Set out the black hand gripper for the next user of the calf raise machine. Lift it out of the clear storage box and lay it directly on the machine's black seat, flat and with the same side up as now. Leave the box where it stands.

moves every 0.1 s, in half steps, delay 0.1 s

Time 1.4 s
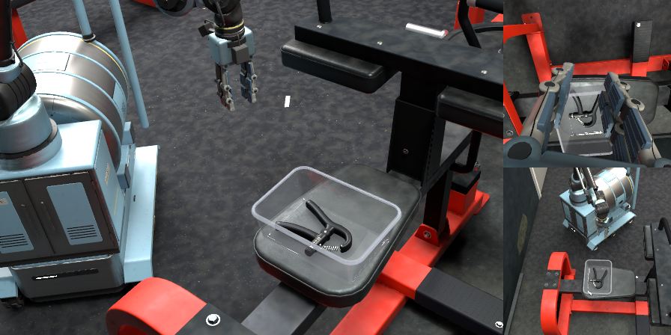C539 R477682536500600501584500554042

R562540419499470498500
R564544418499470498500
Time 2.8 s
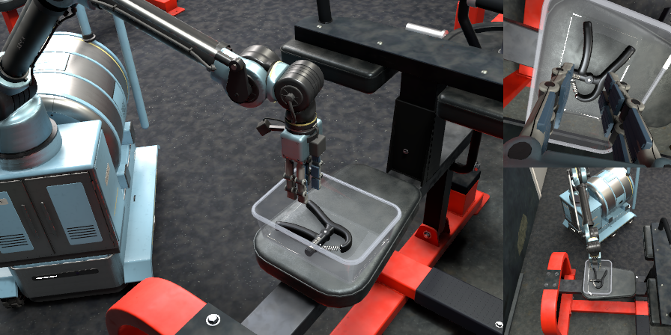C539 R509713495500600500557500582042

hold
hold
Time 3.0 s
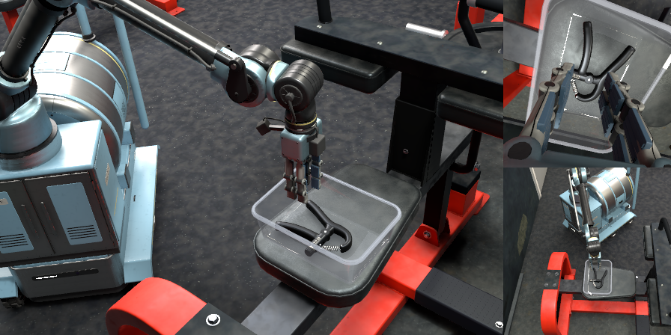C539 R509713495500600500557500582042

hold
R501496502
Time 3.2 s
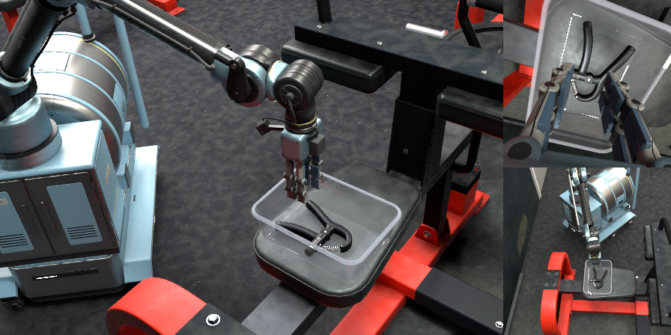C539 R509713495500600500557500582042

R499496503
R499496503
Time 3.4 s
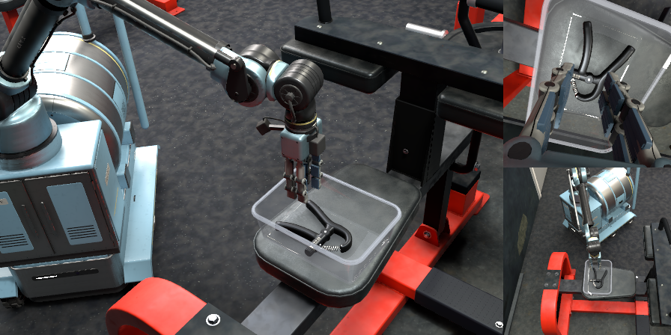C539 R509713495500600500557500582042

hold
hold
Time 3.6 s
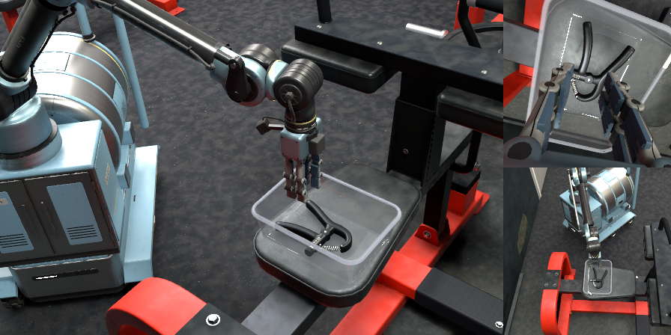C539 R509713495500600500557500582042

R500516500
R500540500
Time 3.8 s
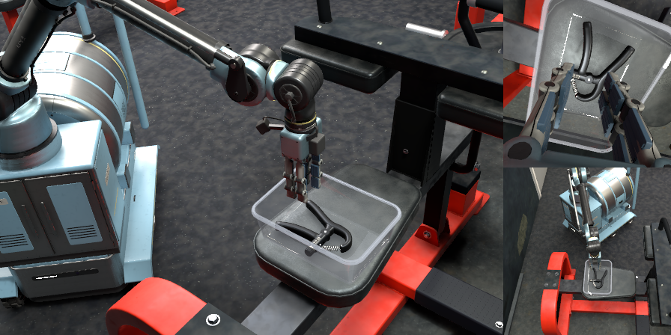C539 R509713495500600500557500582042

R499568498
R497586497500502500500
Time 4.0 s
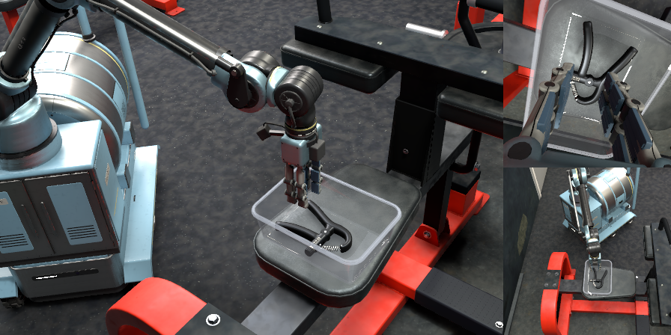C539 R509718495500600500557500582042

R498598496
R499596498
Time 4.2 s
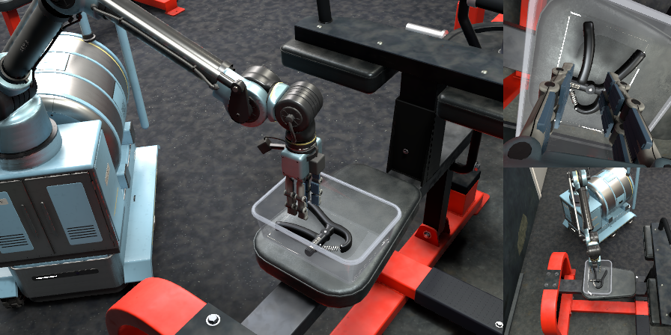C539 R509727494500600500558500581042

R500582500
R498564501
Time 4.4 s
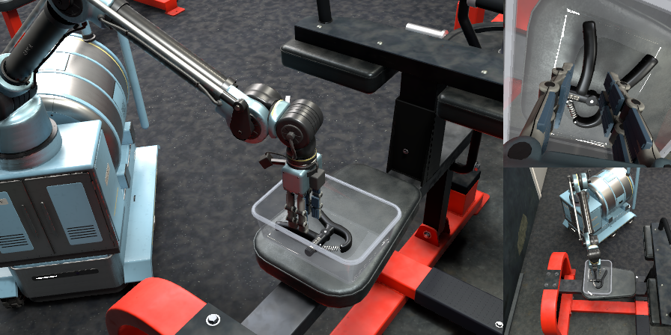C539 R509737494501600500558500581042

R499544503
R501530502
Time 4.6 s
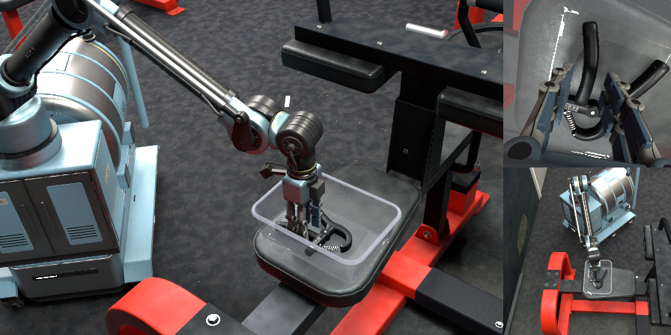C539 R509743494500600500558500581042

hold
hold
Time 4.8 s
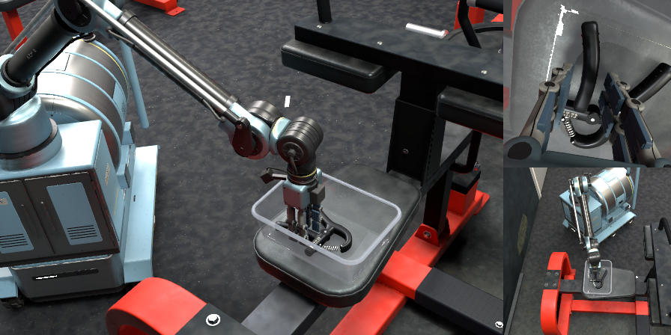C539 R509746494500600500558500581042

R499498503
hold
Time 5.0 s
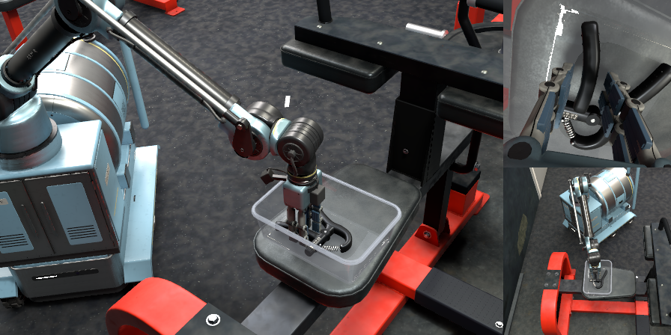C539 R509746494500600500558500581042

hold
R500498500500500500460
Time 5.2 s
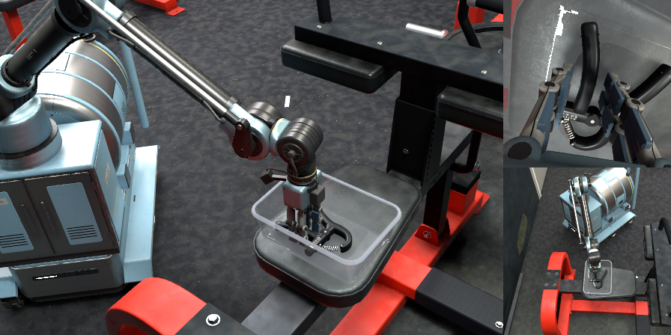C539 R509746494500600500558500581042

R500498500500500500460
R500498500500500500460
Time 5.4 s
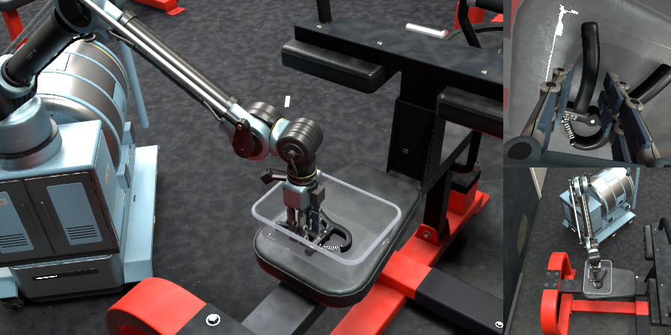C539 R509746494500600500558500581033

hold
hold
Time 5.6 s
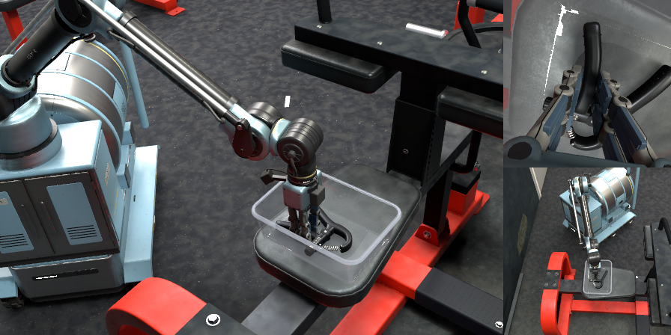C539 R509746494500600500558500581020

hold
R501486502
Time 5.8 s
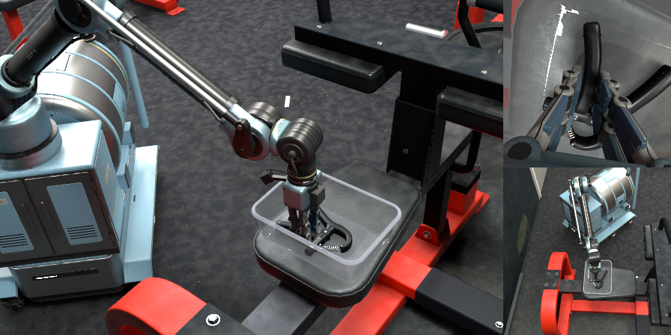C539 R509746494500600500558500581019

R501468502
R499440503
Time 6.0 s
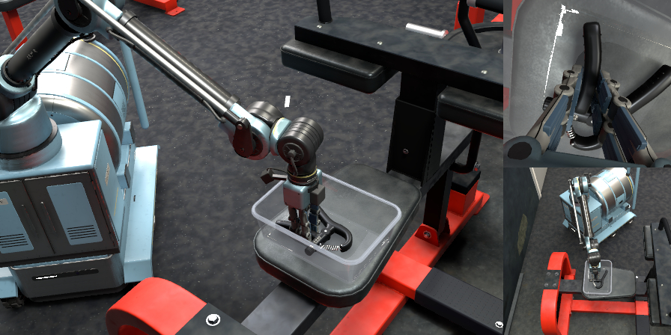C539 R509745494500600500558500581019

R499414503
R501398502
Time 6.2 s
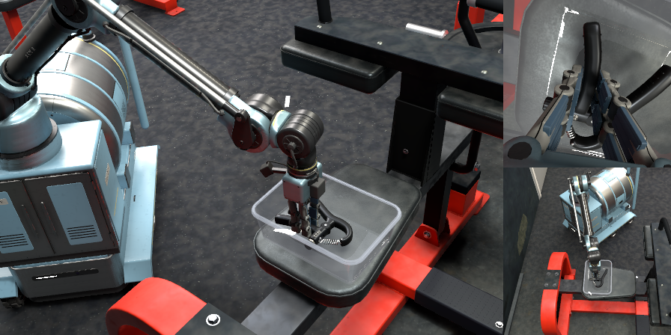C539 R509739494500600500558500581019

R500396500
R500410500
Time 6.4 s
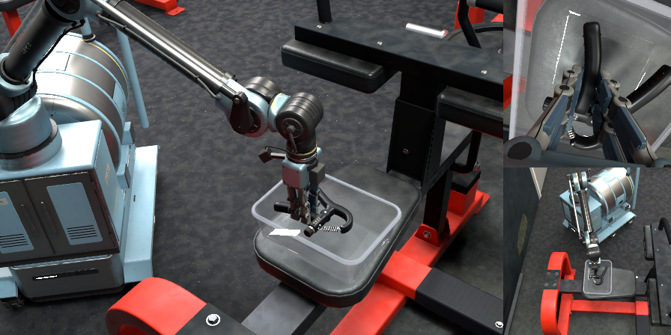C539 R509728494500600500558500581019

R499430503
R501458502
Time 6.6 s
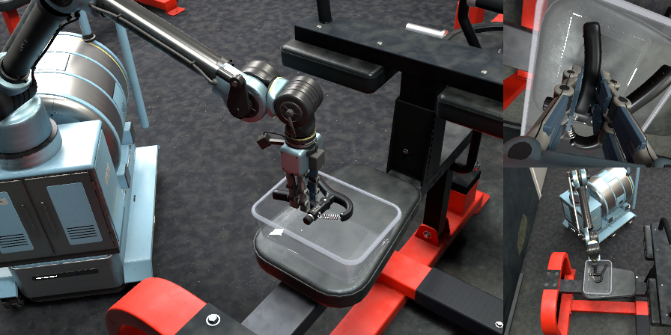C539 R509720494500600500558500581019

R501480502
hold
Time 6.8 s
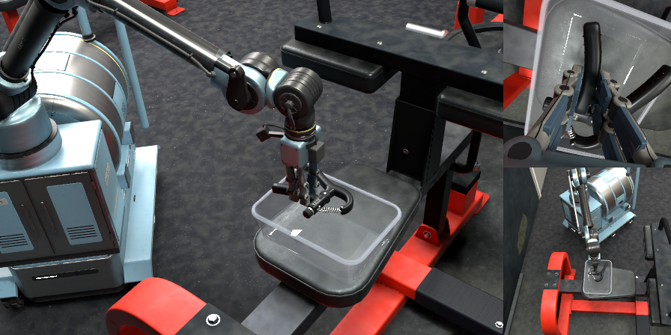C539 R509716494500600500558500581019

hold
hold
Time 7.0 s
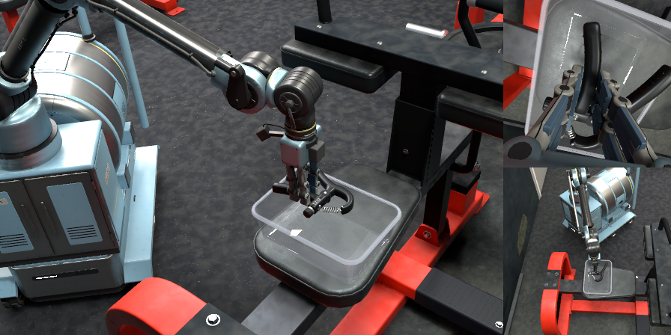C539 R509716494500600500558500581019

hold
R514496516500498500500
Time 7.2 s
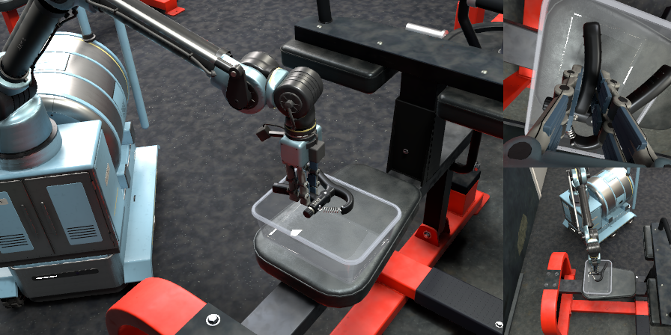C539 R509716494500600500558500581019

R533496533500492500500
R556498556500484500500
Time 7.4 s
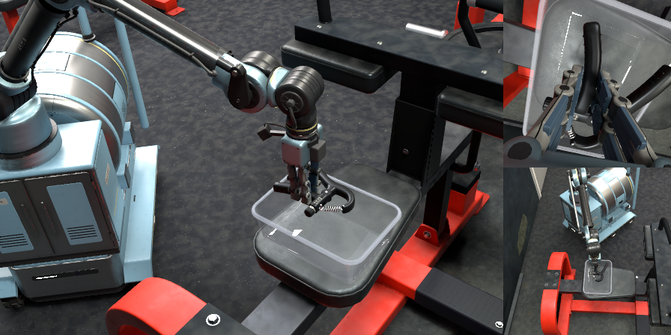C539 R511716495500600500557500582019

R571498569500476500500
R581498577500472500500
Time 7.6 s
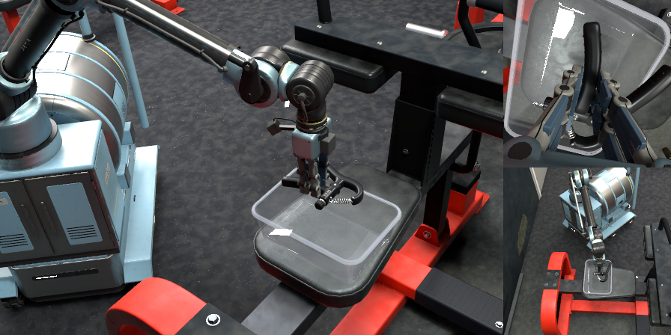C539 R517716501500600500552500585019

R585498580499472498500
R583504581499476498500
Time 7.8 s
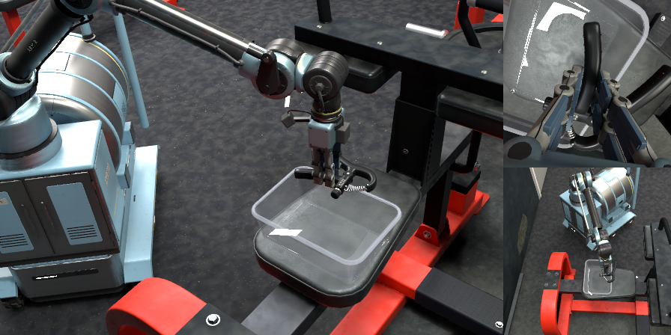C539 R525716509499600500543500590019

R579514578499482498500
R570540567
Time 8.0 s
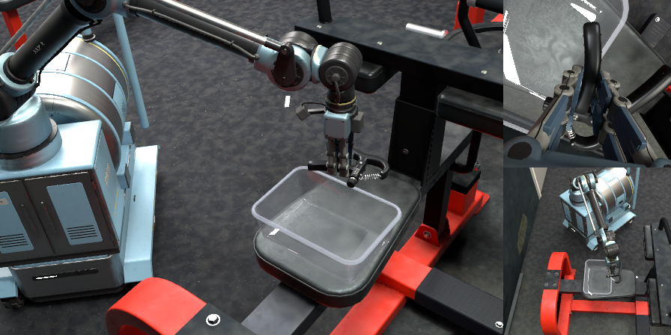C539 R533717517500600500536500593019

R555566554
R532592532
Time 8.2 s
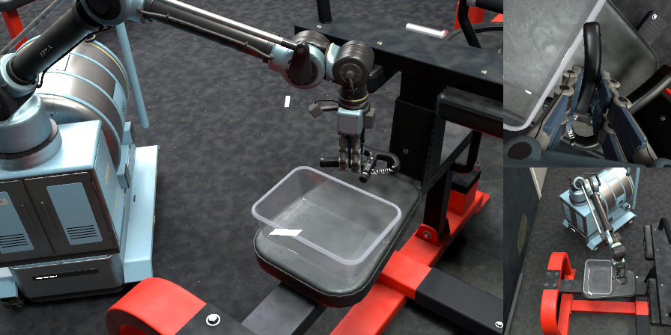C539 R540721523500600499533501594019

R513602514
R501592502
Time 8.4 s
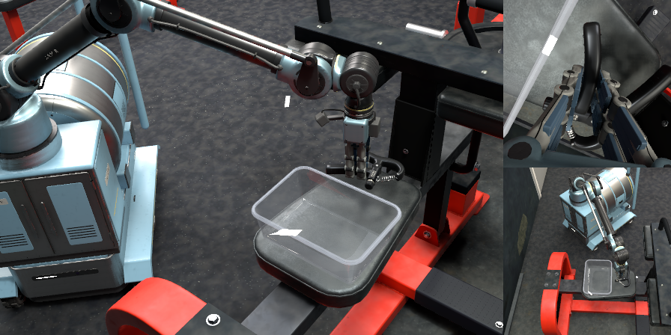C539 R543731526500600499534500594019

R498572501
R498550501
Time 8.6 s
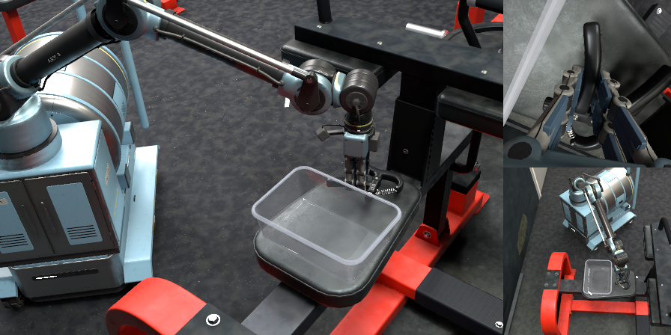C539 R543741526500600500534500594019

R498532501
R499514503
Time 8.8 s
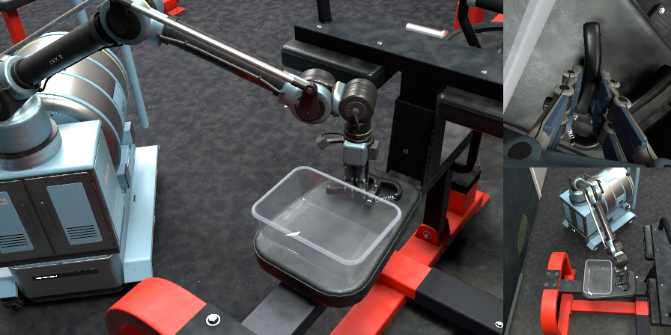C539 R543746526500600500534500594019

hold
hold
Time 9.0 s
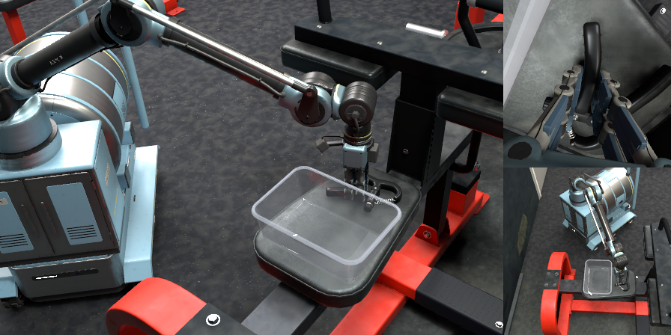C539 R543747526500600500534500594019

R500498500
hold
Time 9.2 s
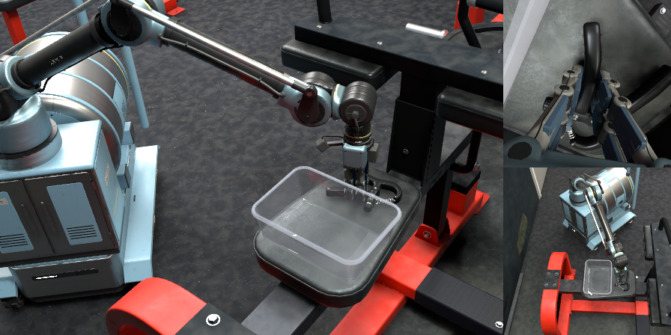C539 R543747526500600500534500594019

R500498500500500500522
hold
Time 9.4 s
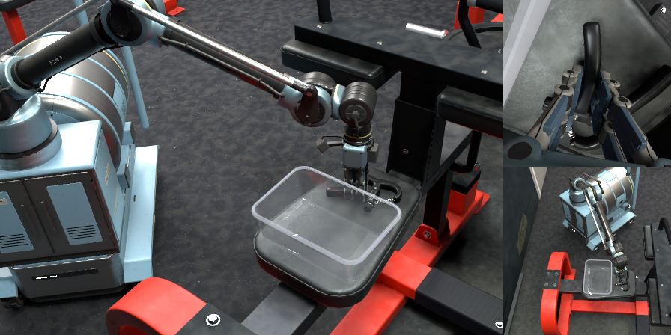C539 R543747526500600500534500594019

hold
hold
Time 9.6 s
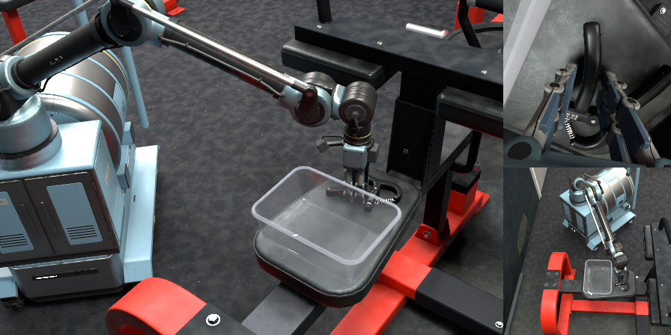C539 R543747526500600500534500594042

hold
hold
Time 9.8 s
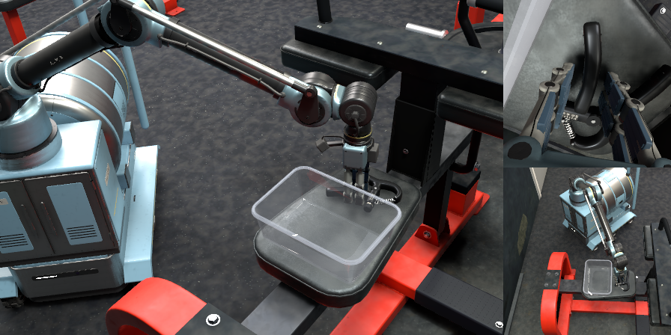C539 R543747526500600500534500594042

R501490502
R501472502
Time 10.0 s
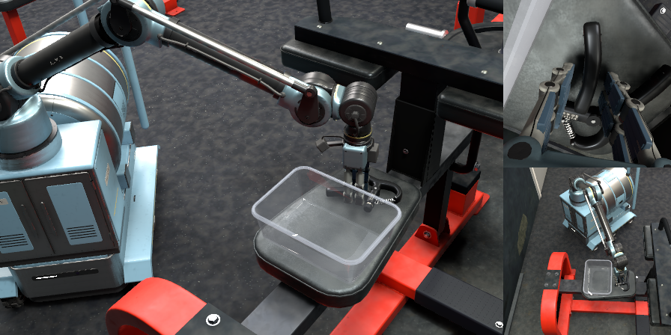C539 R543747526500600500534500594041

R501444502
R499420503
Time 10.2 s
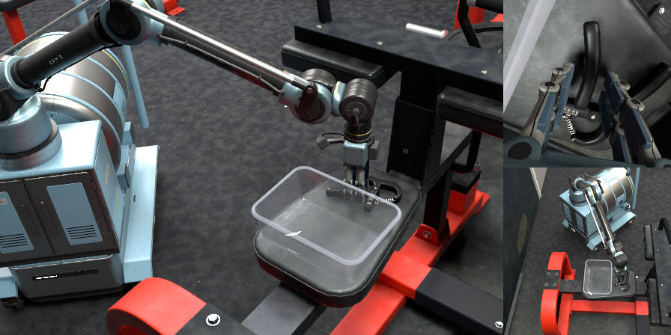C539 R543744526500600500534500594042

R499402503
R496394502
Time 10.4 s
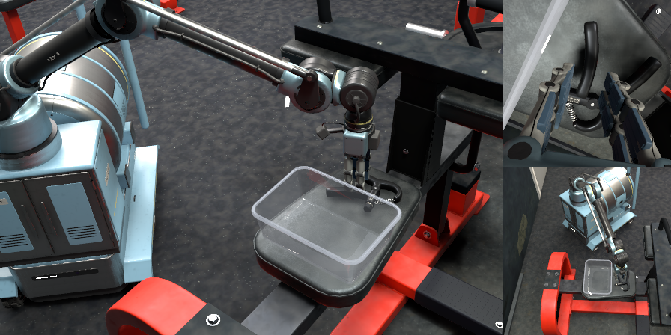C539 R543735526500600500534500594042

R488392503
R474394510
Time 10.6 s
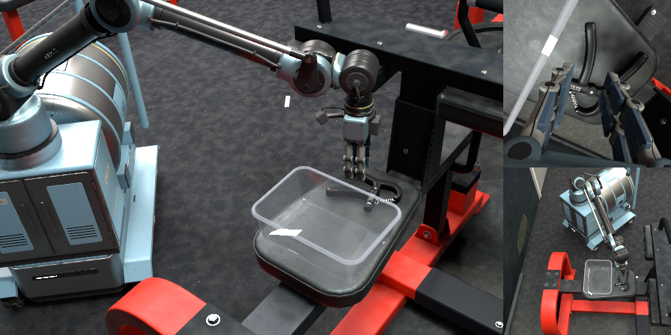C539 R542724526500600500534500594042

R456404515
R443418519
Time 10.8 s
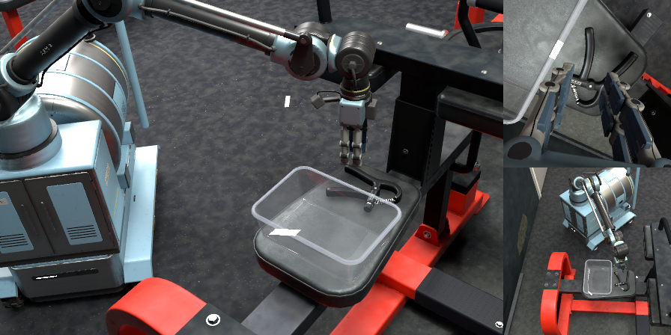C539 R539714527500600500534500594042

R444436517
R456454515
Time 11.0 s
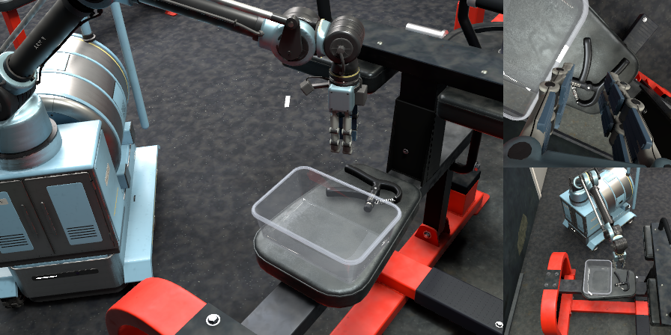C539 R533707528500600500534500594042

R472474511
hold
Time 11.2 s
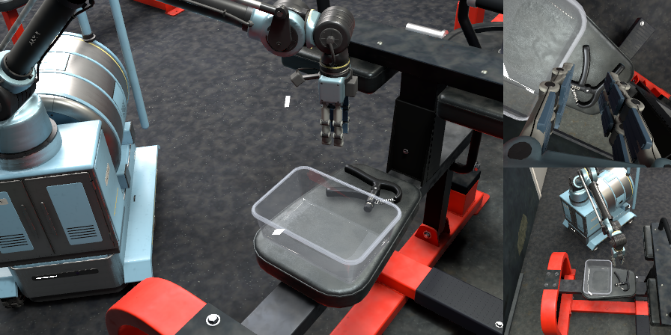C539 R529703530501600500534500594042

hold
hold
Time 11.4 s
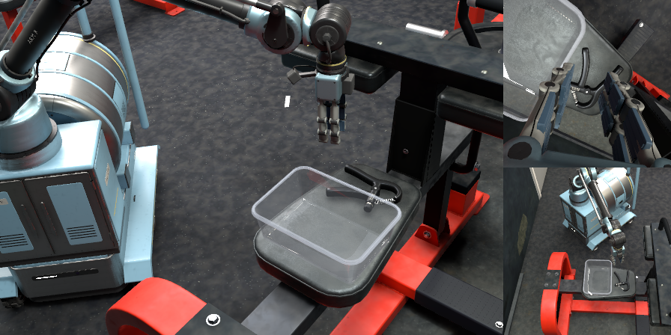C539 R528702530501600500534500594042

hold
hold
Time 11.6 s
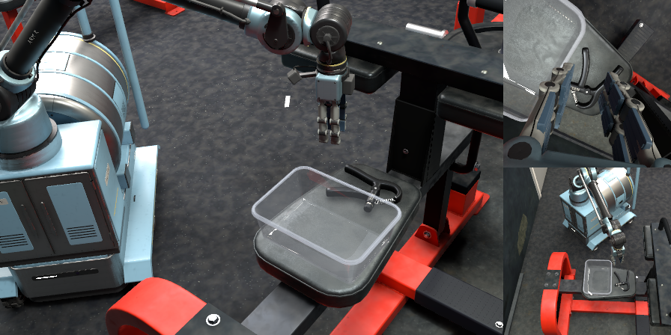C539 R528702530500600500534500594042

hold
hold
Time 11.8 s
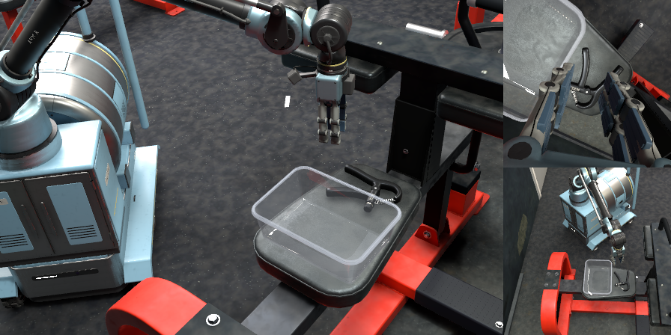C539 R528702530500600500534500594042

hold
hold
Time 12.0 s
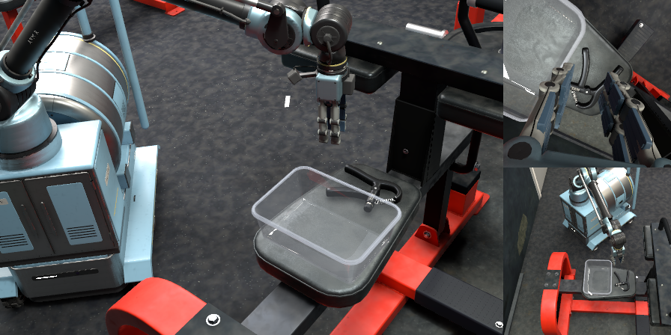C539 R528702530500600500534500594042

hold
hold
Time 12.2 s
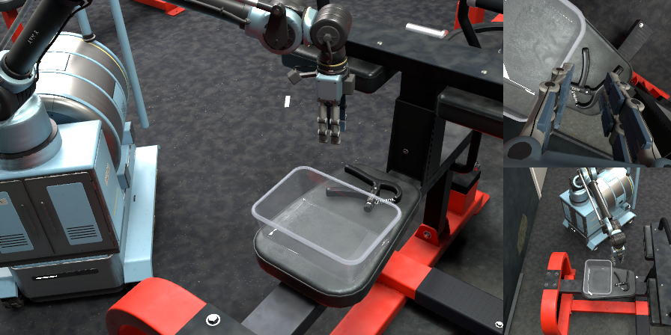C539 R528702530500600500534500594042

done
